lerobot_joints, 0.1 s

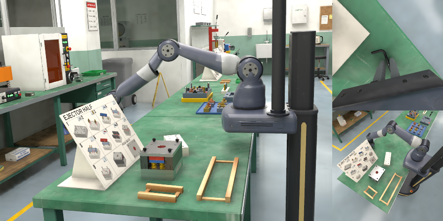R joints -8 79 44 0 57 -53, 672 83 13, -1 -1 -100, 87 -48 0, 15. Torso joints 592. Base. Camera 6 1712 531, 25 -95 -21, -97 -24 -5
{"j1.pos": -7.8, "j2.pos": 79.2, "j3.pos": 43.8, "j4.pos": -0.3, "j5.pos": 57.3, "j6.pos": -53.1, "grip.pos": 14, "t1.pos": 592.2, "forward.pos": 0.0, "left.pos": 0.0, "turn_left.pos": 0.0}

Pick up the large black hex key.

{"j1.pos": -7.6, "j2.pos": 79.1, "j3.pos": 43.9, "j4.pos": 0.2, "j5.pos": 57.3, "j6.pos": -54.1, "grip.pos": 0, "t1.pos": 592.2, "forward.pos": 0.0, "left.pos": -0.1, "turn_left.pos": 0.0}
